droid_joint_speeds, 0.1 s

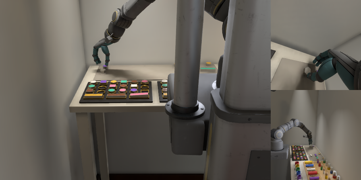R joints -41 59 4 67 22 20 -36, 477 450 50, 1 0 -100, 50 86 0, 33, tips 13 17 105, 18 62 106, 3 62 106. Torso joints 501. Base. Camera -618 224 430, 91 7 -42, 7 -100 -2

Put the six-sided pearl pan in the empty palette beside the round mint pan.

[0.01, 0.06, 0.02, -0.01, 0.00, -0.05, -0.03, 0.59, 0.000, 0.000, 0.000, 0.000, 0.000, 0.000, 0.000, 0.000, 0.000, 0.000, 0.000, 0.000, 0.00]
